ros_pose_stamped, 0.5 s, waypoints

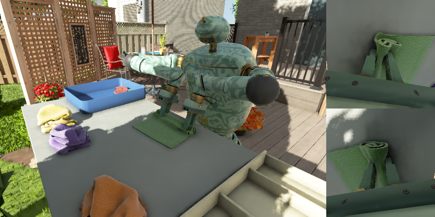R 420 -67 823, 37 -2 -93, -93 -5 -37, 21. L 418 108 823, 37 0 -93, 93 2 37, 21. Base. Camera 975 620 1232, -58 -72 -39, -78 62 1
right_pose: {position: {x: 0.4199, y: -0.0670, z: 0.8233}, orientation: {x: -0.710, y: 0.678, z: -0.143, w: 0.124}}
right_gripper: {position: 0.0208}
left_pose: {position: {x: 0.4175, y: 0.1078, z: 0.8226}, orientation: {x: 0.689, y: 0.700, z: 0.133, w: 0.133}}
left_gripper: {position: 0.0205}
base: {forward: 0.0000, left: 0.0000, turn_left: 0.000}

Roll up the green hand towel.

right_pose: {position: {x: 0.4230, y: -0.0677, z: 0.8222}, orientation: {x: -0.709, y: 0.677, z: -0.148, w: 0.129}}
right_gripper: {position: 0.0136}
left_pose: {position: {x: 0.4206, y: 0.1081, z: 0.8204}, orientation: {x: 0.689, y: 0.698, z: 0.140, w: 0.137}}
left_gripper: {position: 0.0139}
base: {forward: 0.0000, left: -0.0001, turn_left: 0.000}
